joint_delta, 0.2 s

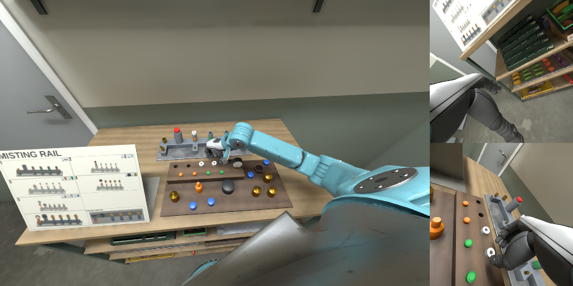R joints 24 45 -31 116 35 -69 25, 463 -238 931, 0 0 -100, 96 29 0, 27, tips 15 26 125, 24 68 126, 6 68 126. L joints -58 34 11 111 23 -15 13, 150 400 754, 0 0 -100, -100 0 0, 96, tips 15 12 123, 21 -106 124, 4 -106 125. Torso joints 382. Base. Head -30 46. Camera 115 -40 1440, 61 -35 -71, -50 -87 0

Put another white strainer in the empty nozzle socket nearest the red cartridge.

R497499499497499505498501t500499500i500500500m500500500
